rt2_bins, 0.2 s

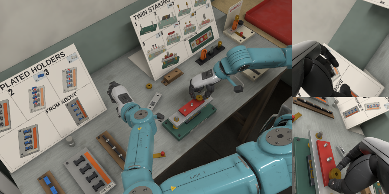R 415 54 112, 0 0 -100, 70 71 0, 11, tips 15 28 124, 15 63 125, 7 44 73. L 565 330 173, 54 10 -84, -83 24 -50, 27, tips 16 -18 106, 16 -76 108, 6 -43 74. Base. Camera 29 614 1006, 46 -37 -81, -64 -77 -2

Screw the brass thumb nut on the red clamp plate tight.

0 128 128 128 128 128 128 208 128 125 128 129 131 128 128 128 128 128 128 128 128 128 128 184 128 128 128 128 128 128 128 128 128 128 128 128
